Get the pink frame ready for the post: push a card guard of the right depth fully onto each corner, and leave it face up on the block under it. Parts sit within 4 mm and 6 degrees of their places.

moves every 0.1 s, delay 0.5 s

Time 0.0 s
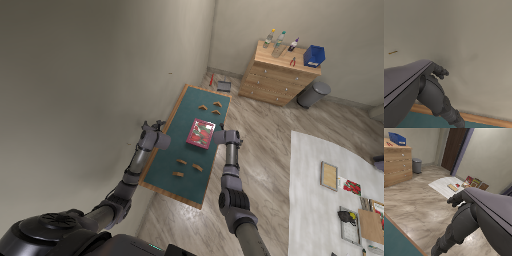C564 R567709328503596527600500490096t515488623i526605624m505606625r484606622l460602603e539637238 L442676343510562578599485499096t515512623i526395624m505394625r484394622l460398603e424651233 E519565

hold
B501498500
B505493500
B509486500
B514479500
B518472500
B523466500
B527460500
B530455500
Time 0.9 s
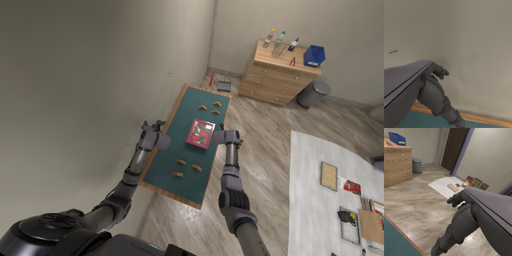C565 R567710328503596527600500490096t515488623i526605624m505606625r484606622l460602603e538637238 L442676343510562578599485499096t515512623i526395624m505394625r484394622l460398603e423651233 E519565

B533450500
B535447500
B536445500
B538442500
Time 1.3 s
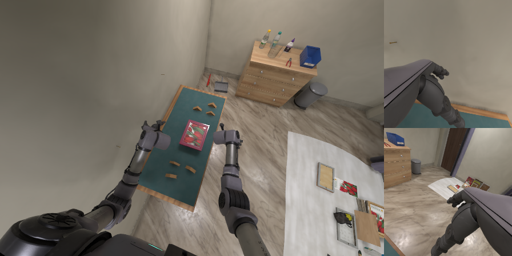C565 R567710328503596527600500490096t515488623i526605624m505606625r484606622l460602603e536637237 L442676343510562578599485499096t515512623i526395624m505394625r484394622l460398603e421651233 E519565

B539441500
B540440501
B539441501
B538442500
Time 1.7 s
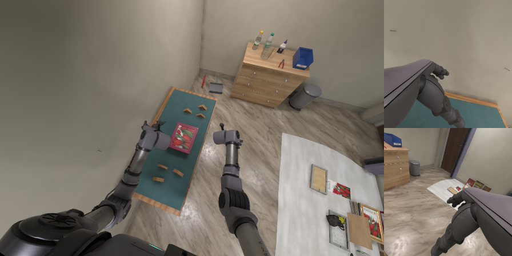C564 R567709328503596527600500490096t515488623i526605624m505606625r484606622l460602603e535637237 L442676343510562578599485499096t515512623i526395624m505394625r484394622l460398603e420651232 E519565

B537444500
B535447500
B532451500
B528457500
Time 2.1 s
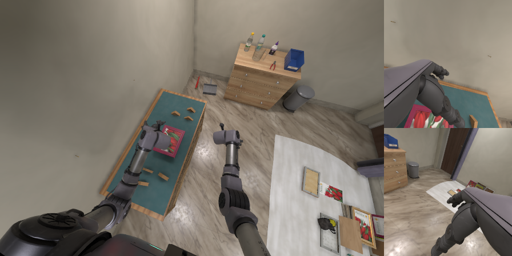C564 R567709328503596527600500490096t515488623i526605624m505606625r484606622l460602603e535637237 L442676343510562578599485499096t515512623i526395624m505394625r484394622l460398603e420651232 E519565

B525462500
B522467500
B518473500
B514479500
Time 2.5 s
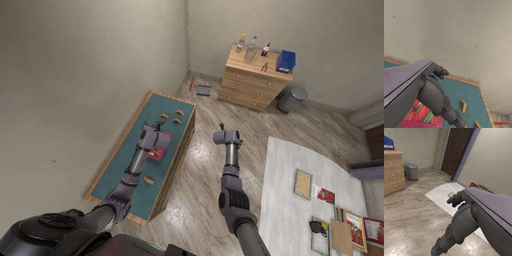C564 R568709328503596527600500490096t515488623i526605624m505606625r484606622l460602603e536637237 L442676343510562578599485499096t515512623i526395624m505394625r484394622l460398603e420651232 E519565

B509487500
B504494500
B502498503
B504500509
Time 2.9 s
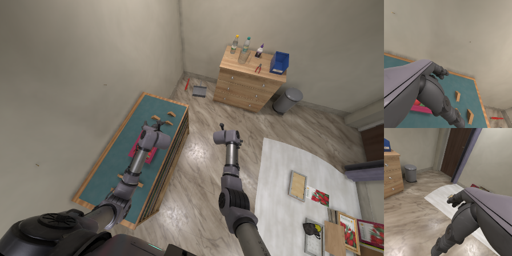C564 R567709328503596527600500490096t515488623i526605624m505606625r484606622l460602603e537637238 L442676343510562578599485499096t515512623i526395624m505394625r484394622l460398603e422651233 E519565

B509500517
B513499526
B517499534
B521499542
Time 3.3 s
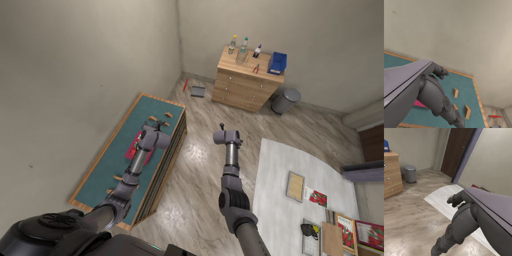C564 R568709328503596527600500490096t515488623i526605624m505606625r484606622l460602603e539637238 L442676343510562578599485499096t515512623i526395624m505394625r484394622l460398603e424651233 E519565

B525500550
B527500555
B530500562
B533499568
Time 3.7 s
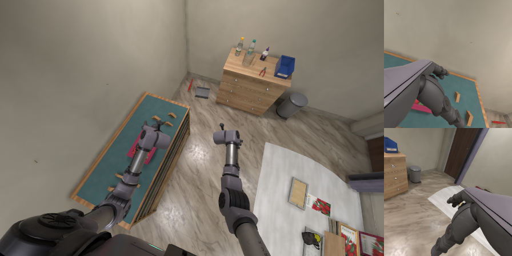C564 R567709328503596527600500490096t515488623i526605624m505606625r484606622l460602603e539637237 L442676343510562578599485499096t515512623i526395624m505394625r484394622l460398603e424651233 E519565

B536500572
B538500575
B539500578
B539500581
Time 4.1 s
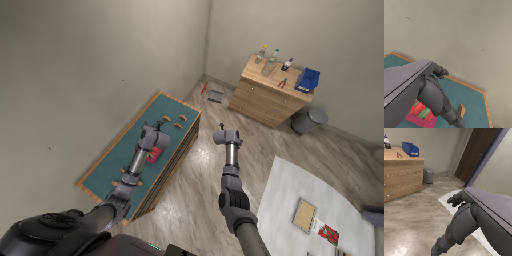C565 R567710328503596527600500490096t515488623i526605624m505606625r484606622l460602603e539637235 L442676343510562578599485499096t515512623i526395624m505394625r484394622l460398603e424651233 E519565

B540501582
B541501584
B541501584
B541501582
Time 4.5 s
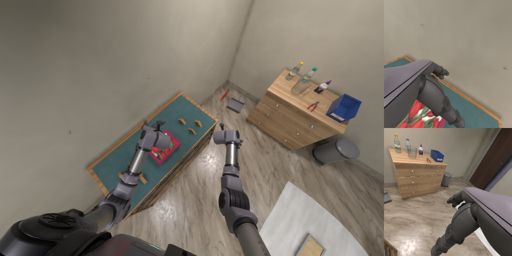C564 R567709328503596527600500490096t515488623i526605624m505606625r484606622l460602603e539637235 L442676343510562578599485499096t515512623i526395624m505394625r484394622l460398603e423651233 E519565

B540500580
B538500577
B535500572
B534500570
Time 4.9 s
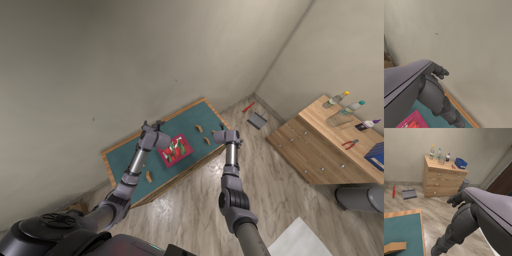C564 R567709328503596527600500490096t515488623i526605624m505606625r484606622l460602603e539637235 L442676343510562578599485499096t515512623i526395624m505394625r484394622l460398603e423651233 E519565

B531500565
B529500559
B525500550
B522500543
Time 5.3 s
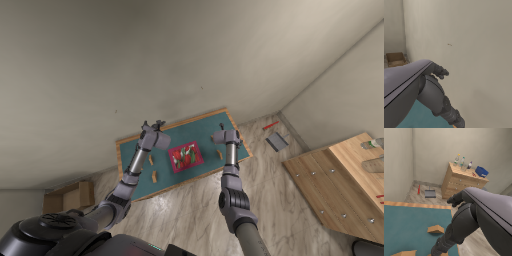C564 R568709328503596527600500490096t515488623i526605624m505606625r484606622l460602603e539637235 L442676343510562578599485499096t515512623i526395624m505394625r484394622l460398603e423651233 E519565

B518499537
B514499529
B510500521
B506500512
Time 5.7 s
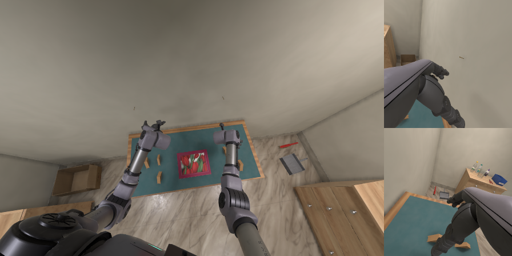C564 R567709328503596527600500490096t515488623i526605624m505606625r484606622l460602603e539637236 L442676343510562578599485499096t515512623i526395624m505394625r484394622l460398603e423651233 E519565

hold
hold
hold
hold
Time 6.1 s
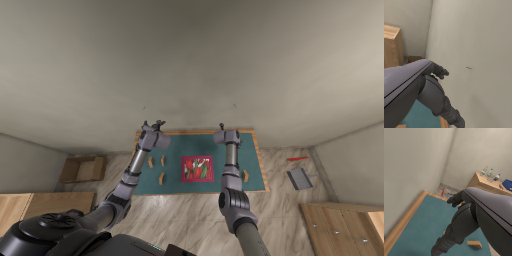C564 R567709328503596527600500490096t515488623i526605624m505606625r484606622l460602603e539637237 L442676343510562578599485499096t515512623i526395624m505394625r484394622l460398603e423651233 E519565

hold
hold
E488501
E463505
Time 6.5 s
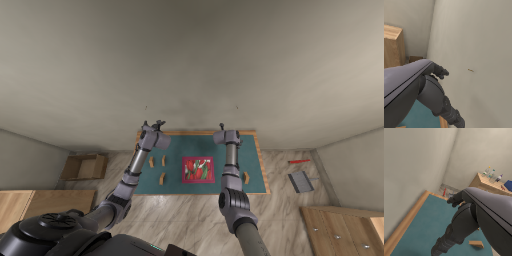C564 R567709328503596527600500490096t515488623i526605624m505606625r484606622l460602603e539637238 L442676343510562578599485499096t515512623i526395624m505394625r484394622l460398603e424651233 E519565

E437508
E425509
E438507
hold
hold
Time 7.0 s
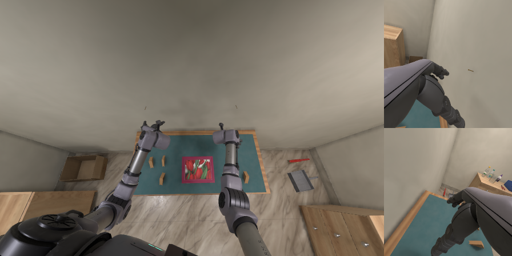C565 R565709330502596527600500492096t515488623i526605624m505606625r484606622l460602603e539637239 L440676342508562578599485501096t515512623i526395624m505394625r484394622l460398603e424651232 E518565

hold
hold
hold
hold
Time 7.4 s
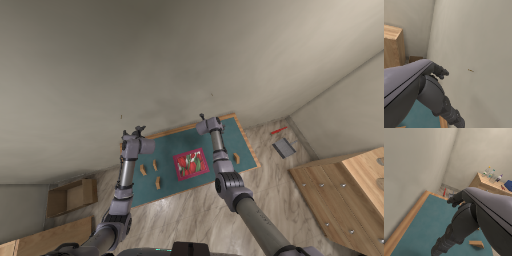C567 R537709345494596527598500520096t515488623i526605624m505606625r484606622l460602603e536636250 L413675321486562578595485528096t515512623i526395624m505394625r484394622l460398603e428651211 E502567

hold
Lm500501500
Lm500515500r501508501l500501501
Lm500547485r503538496l504520506
Lm500555465r505562470l511551497
Li500501500m500541453r504553450l512561470
Lm500517465r501527454l507540452
Lm500505483r500505474l502514463
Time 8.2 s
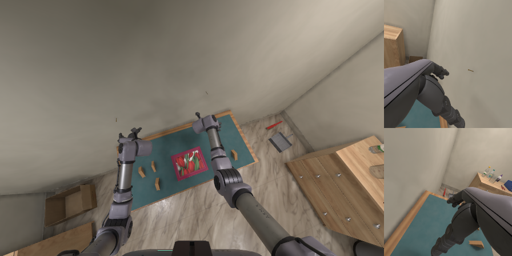C567 R533709346494596526597500524096t515488623i526605624m505606625r484606622l460602603e536636251 L410675318484562577594485532096t515512623i526395624m505394625r484394622l460398603e428651209 E500567

Lr500500491
Lr500499496l500500495
Rm500499500 Lm500500499l500499497
Rm500485500r501492501l500499501
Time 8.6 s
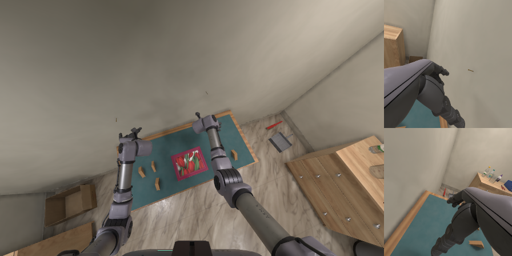C567 R533709346494596526597500524096t515488623i526605624m505606625r484606622l460602603e536636251 L410675318484562577594485532074t515512623i526395625m505452592r489455594l471450599e428651209 E500567

Rm500453485r503462496l504480506
Rm500445465r505438470l511449497
Ri500499500m500459453r504447450l512439470
Rm500483465r501473454l507460452
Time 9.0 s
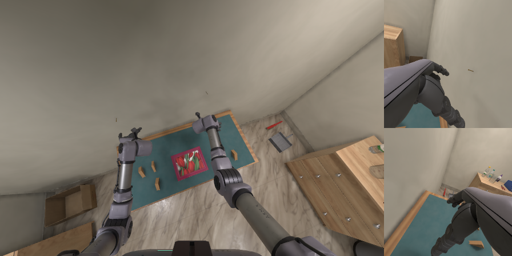C567 R533709346494596526597500524096t515488623i526605624m505606625r484606622l460602603e536636251 L410675318484562577594485532071t515512623i526396624m505457575r489460567l473463561e428651209 E500567

Rm500495483r500495474l502486463
Rr500500491
Rm500499498r500501496l500500495
R505500499501501500500t500503501i499493501m500500499l500501497 L500502496t500497501i499508501
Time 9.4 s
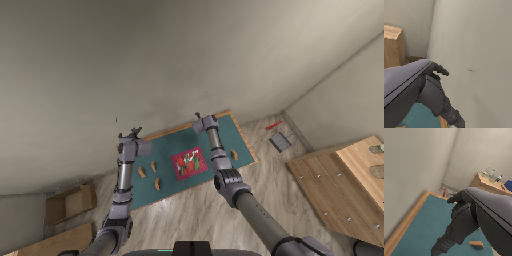C567 R533709346494596526597500524076t515488623i526605624m505553601r488552605l468563607e536636251 L410675318484562577594485532071t515512623i526396624m505456574r489460567l473462560e428651209 E500567

R515501497502502499500t500507501i499489501 L500505490t500493501i499511501
R529503492503504498500t500510501i499487501r500500499 L501509481499499500500t500490501i499512501
R542503488505505497500t500510500i500494500 L501514472499497500500t500490500i500506500
R546501477509507498500t500510500i500495500 L501519461500495500500t500490500i500505500
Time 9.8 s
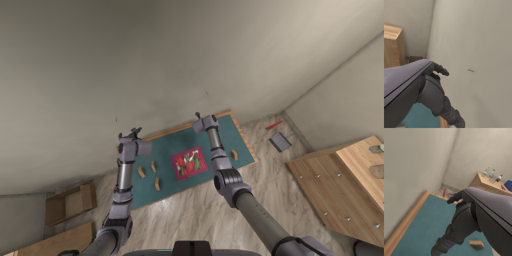C567 R533709346494596526597500524071t515488623i526604624m505544575r489540568l473537562e536636251 L410675318484562577594485532071t515512623i526396624m505456574r489460567l473462560e428651209 E500567

R540500460514508501500t500505500i500497500 L501523454502493500500t500495500i500504500
R534500445517509505500t500503500i500498500 L501526448504491499500t500497500i500502500
R528499436518509507500t500508500i499492500m500500499r500500499l500500499 L502527447504489499500t500492500i499508500m500500499r500500498l500500499
R530499438517507506500t500502500i500499500m500499500r500500501l500500499 L502526448504489499500t500498500i500501500m500501500r500500499l500500499
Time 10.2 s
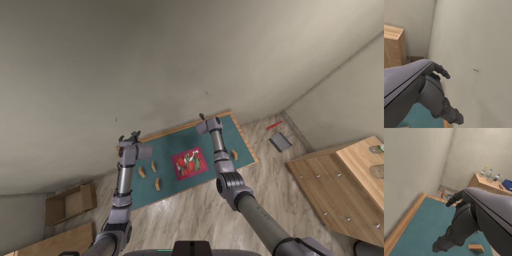C567 R542709344497595530598497519056t515496624i525592626m505544574r489540566l473538560e538639248 L410678313483562576593485533056t515504624i525408626m505456574r489460567l473462560e428651205 E500567

R539500442515504504500m500500501r500500501l500500501 L502526448504489500500i500499500m500500501l500500501
R548500447514502503500m500500501l500500501 L502526448503489500500m500500501r500500501l500500501
R550500449515500505500 L502526449502491501500
R548500451515498508500r500500499 L501524452500493501500
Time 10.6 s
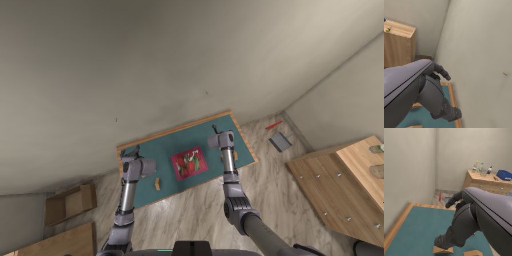C567 R558709327498587549600498507048t515504624i524588626m505544574r489540566l473538560e546649225 L410688293475560576589483542047t515496624i524412626m505456574r489460567l473462560e432650189 E500567

R543500456513497511500 L502520459498495501500
R535499467509496510500 L501515470497496501500
R526499476503496504500 L501511478497498500500
R515499486500497499500 L500507487498499500500
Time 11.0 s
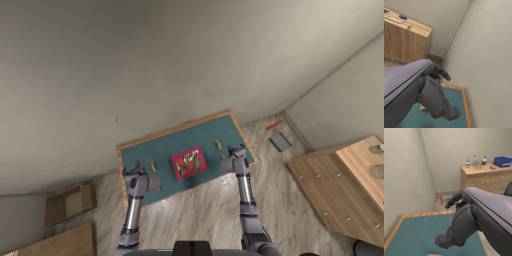C567 R575708303496574567600504502045t515506624i524587626m505543575r489540567l473538560e560652195 L410699270463556574581480555045t515494624i524413626m505457575r489460566l473462560e440646173 E500567

L499502495
L499500499
hold
hold
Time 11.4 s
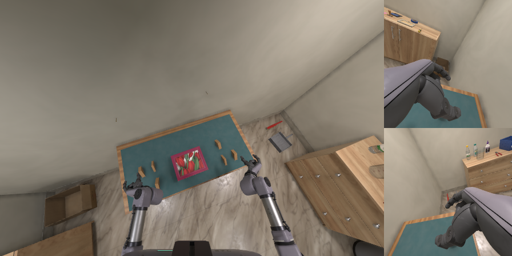C567 R592707286483561577598516509045t515505624i524587626m505543575r489540566l473538560e587641176 L411707254458557570578483561045t515495624i524413626m505457575r489460566l473462560e445641164 E500567

R500502500 L500502500
R500506500e501506500 L500506500e500507501
R500513500e502513500 L500513500e500514500
R500520500e501519500 L500519500e500520500
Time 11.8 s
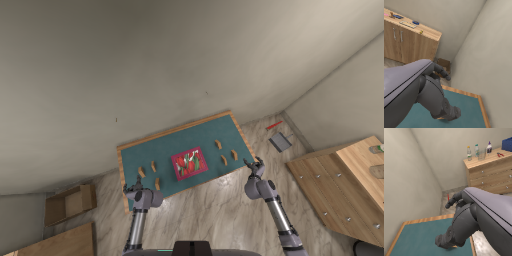C567 R594707284482562577598515510045t515505624i524587626m505543575r489540566l473538560e592637173 L410708252457558570577483561045t515495624i524413626m505457575r489460566l473462560e445640162 E500567

R500525500e499522501 L500524500e501522502
R500526500e498523501 L500526501e501523503
R500523500e500521500 L500523500e501522501
R500522500e500521500 L500522500e500522501
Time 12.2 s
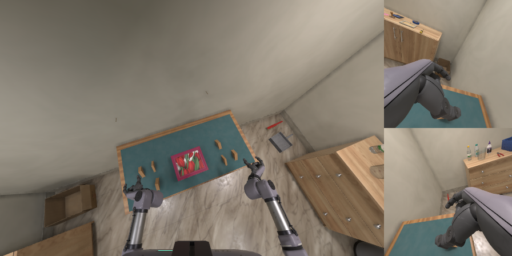C567 R594707284482562577598515510045t515505624i524587626m505543575r489540566l473538560e592637173 L410708252457558570577484561045t515495624i524413626m505457575r489460566l473462560e445640162 E500567

R500522500e501521500 L500522500e500522500
R500521500e501521500 L500522500e500522500
R500519500e502520500 L500520500e500521500
R500520500e501520500 L500520500e500521500
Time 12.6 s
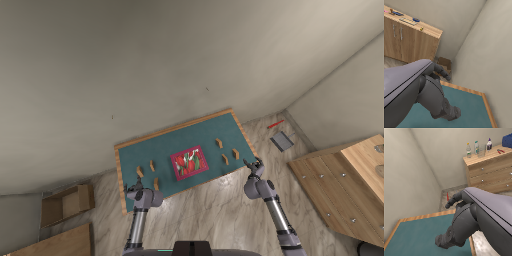C567 R594709284482562577598515510045t515505624i524587626m505543575r489540566l473538560e591637174 L410710252457558570577484561045t515495624i524413626m505457575r489460566l473462560e445640163 E500567

R500522500e501521500 L500521500e500522500
R500523500e500522500 L500522500e500522500
R500522500e501521500 L500522500e500522500
R500517500e503519499 L500518500e500520499
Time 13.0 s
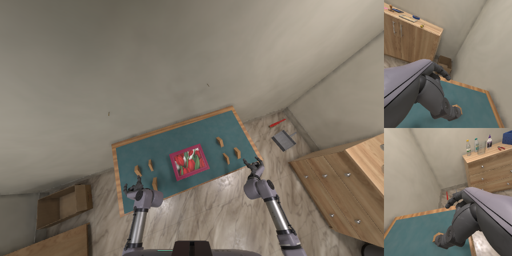C567 R594709284482562577598515510045t515505624i524587626m505543575r489540566l473538560e591637174 L410710252457558570577484561045t515495624i524413626m505457575r489460566l473462560e445640163 E500567

R500512500e505516499 L500512500e500517498
hold
L500501500
hold
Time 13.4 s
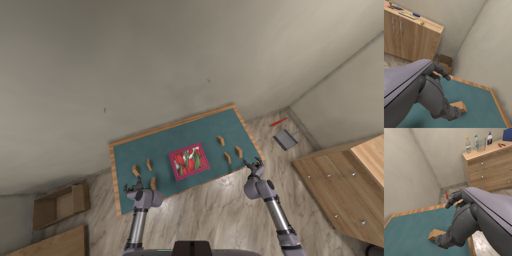C567 R594709284482562577598515510045t515505624i524587626m505543575r489540566l473538560e591637174 L410710251457558570577484561045t515495624i524413626m505457575r489460566l473462560e445640163 E500567

hold
hold
R498509507t500501500i500498500 L496509506499500500500t500499500i500502500
R496518515t500505500i500495500 L492518513t500495500i500505500
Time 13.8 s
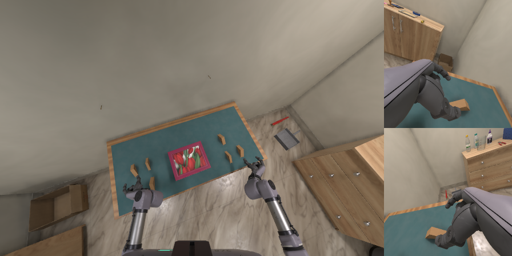C567 R595707284483562577598515510045t515505624i524587626m505543575r489540566l473538560e592637173 L411708252457558570577484561045t515495624i524413626m505457575r489460566l473462560e445640162 E500567

R494526524t500508500i499492500 L487525522t500492500i499508500
R494531527t500510500i499490500 L486529524t500489500i499510500
R494531526t500510500i499489500 L486530524t500490500i499511500
R494529524499500501500t500509500i499489500 L486528522t500491500i499511500
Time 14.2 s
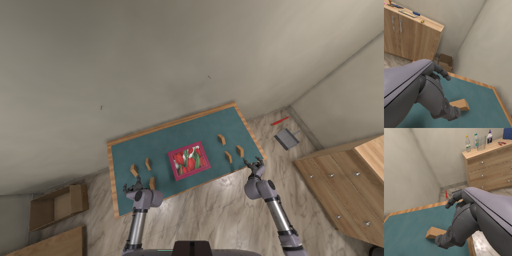C567 R594707284483562577598515510045t515505624i524587626m505543575r489540566l473538560e592637173 L410708252457558569577484561045t515495624i524413626m505457575r489460566l473462560e445640162 E500567

R495523519t500508500i499489500 L489522518t500493500i499511500
R496517515t500508500i499489500 L492516513t500492500i499511500
R498511509t500509500i500495500 L495510507t500491500i500506500
R499506504t500501500 L497506504t500499500
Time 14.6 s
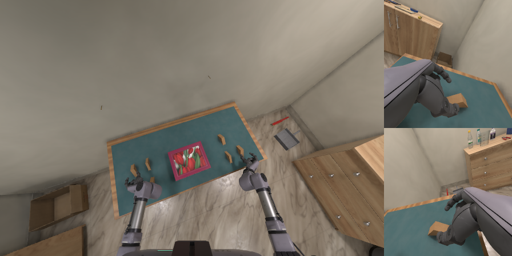C567 R592719294482561577598515510032t515514624i523578626m505543575r489540566l473538560e584644183 L405720261457558569577484561031t515485624i523422626m505457575r489460566l473462560e440646173 E500567

R500502501t500504499i499493498m500500498r500500499l500500499 Lt500496499i499507498m500500498r500500499l500500499
Rt501509497i499487496m500500497r500500497l500500497 Lt501491497i499512496m500500497r500500497l500500497
Rt501514497i499484495m500500497 Lt501486496i499515495m500500497
Rt501514497i499487496m500500497r500500497l500500497 Lm500500497r500500497l500500497
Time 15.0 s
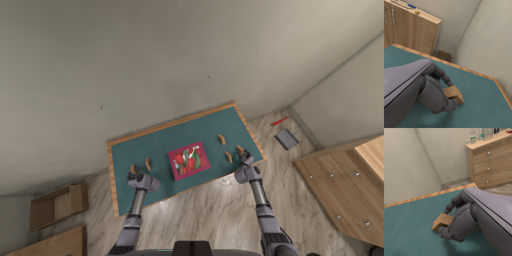C567 R590728302482562577598516510015t515524624i522564626m505543575r489540566l473538560e577649195 L401728268457558569577484561014t515476624i522436626m505457575r489460566l473462560e437649185 E500567

R500499500m500500497r500500497l500500498 L500499500m500500497r500500497l500500498
R500491500m500500497l500500498 L500491500m500500497l500500498
R500483499501500500500t503513496i499487495m500500497r500500497l500500498 L501481500502501500500m500500497r500500497l500500498
R499483493507502501500m500500497l500500498 L504474498510504501500t503488497m500500497l500500498
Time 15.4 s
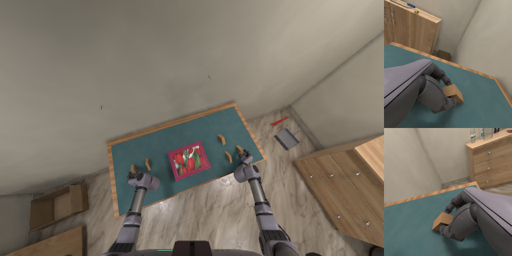C567 R590729303482562576598516510010t515527624i522560625m505543572r489540564l473538558e576649197 L400729269457558569577484561010t515473624i522440625m505457572r489460564l473462558e437650187 E500567

R496487487513505502500m500500497r500501497l500501498 L507472496520508501500m500500497r500499497l500499498
R492492480517504506500 L511474494527513498500
R490494477518502510500t503513497m500500497r500501498l500501498 L515477495528517495500m500500497r500499498l500499498
R491495476517500514500 L520481498526522492500
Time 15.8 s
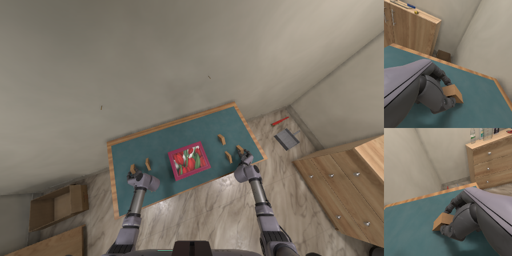C567 R590726303482562577598516510009t513528624i522560625m505544569r489540561l473538555e577649196 L400727269457558569577484561009t514472624i522440625m505456569r489460561l473462555e436650186 E500567

R491495478516498518500 L521485501522526489500t503487497m500499498r500499498l500499498
R490497480513496524500m500501499r500502499l500501499 L522489505516529486500
R490498483510496526500 L521493507511529485500
R494498490506497522500 L517496508506524488500
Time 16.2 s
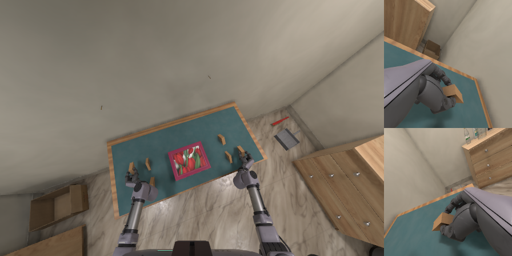C567 R588721297482545588597520509009t514528624i522560625m505544565r488541557l473538553e574648188 L404714268470535589584467542009t514473624i522440625m505456566r488459558l473462553e437645173 E500567

R495498494503497517500 L511499506502517492500
R497498497501497513500 L508499507501512494500
R498500497500497512500 L508500506501511494500
R498500497501498511500e498499498 L507499506501512494500
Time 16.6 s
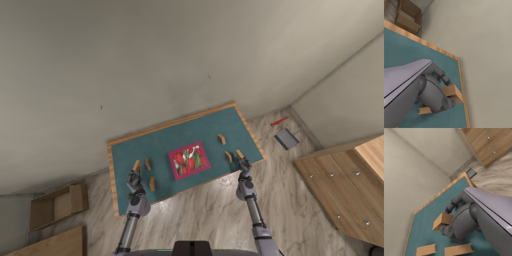C567 R583718288470519593587545519010t514527624i522560625m505544563r488542556l472539551e571646178 L415707270509509599584446497010t514473624i522440625m505456563r488458556l472461551e433639161 E500567

R497499497500497513500e494500497 L509500508499513493500e495502504
R494499497498495517500e510496497 L511501512497516492500e481501510
R495498498496493521500e525493499 L516501516496519490500e472501516
R494496499496493523500 L520499521495521488500
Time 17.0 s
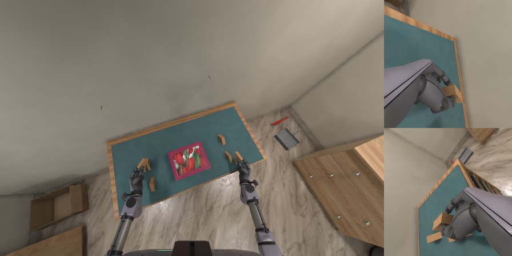C567 R581717285463506593573564525010t514527624i522560625m505545563r488543556l472540551e573645175 L421706272533502594573436476010t514473624i522440625m505456563r488458556l472461551e426637160 E500567

R491495500494496525500 L524500526492521485500
R490496501491498527500 L527503531488520483500
R487496502489500526500t504513496l500501500 L531505539483518482500
R486493505487501525500 L538506547478517481500
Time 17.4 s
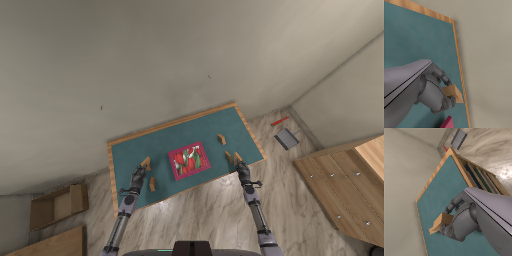C567 R579716284457499590555579527010t514527624i522560625m505545563r488543556l472540551e575644173 L426706276553499585559428463010t514473624i522440625m505456563r488458556l472461551e422637162 E500567

R484492507486503522500 L543506553474514482500
R483491509486506517500 L543505553472511485500
R481491506487509514500 L542503549472508488500
R481490505490512512500 L540500544474506492500
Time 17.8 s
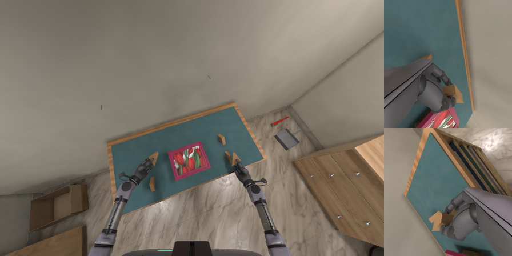C567 R575715284454491588521596520010t514527624i522560625m505545563r488543556l472540551e581642173 L438707287575494566528412461010t514473624i522440625m505456563r488458556l472461551e417641174 E500567

R485491502493512508500 L531498532481504495500
R488493498496510506500 L522496521488502497500
R492495497498506504500 L512497510494501499500
L505499503
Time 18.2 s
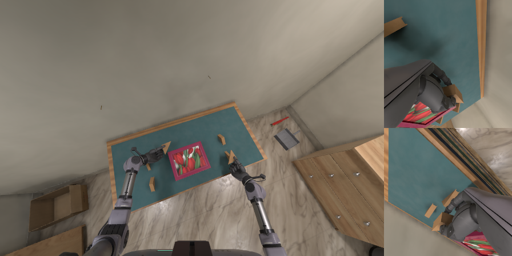C567 R568711286462497592492600500010t515527624i522560625m505545563r488543556l472541551e577643173 L456709308585496553499400495010t514472624i522440625m505456563r488458556l472461551e426650202 E500567

hold
R500500500 L500500500500500500500
hold
B495505500
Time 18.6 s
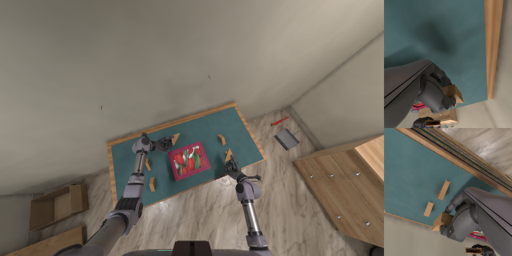C567 R562708287477502597480598493010t515527624i522560625m505545563r488543556l472541551e564644170 L468708321587503549492402520010t514472624i522440625m505456563r488458556l472461551e437650224 E500567

B485516500
Lt504487497r500499500l500499500 B474528499
B468535499
B465537499
B468534500
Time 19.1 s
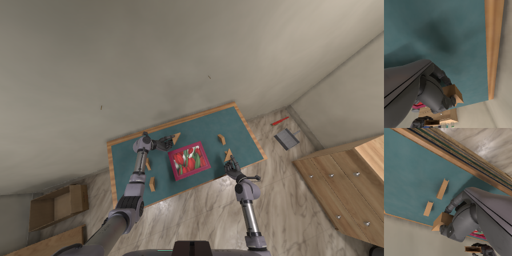C567 R562708287477502597479598493010t515527624i522560625m505545563r488543556l472541551e563644170 L469708321587503549492402521010t514472624i522440625m505456563r488458556l472461551e438650226 E500567

B476526500
B488513500
hold
hold
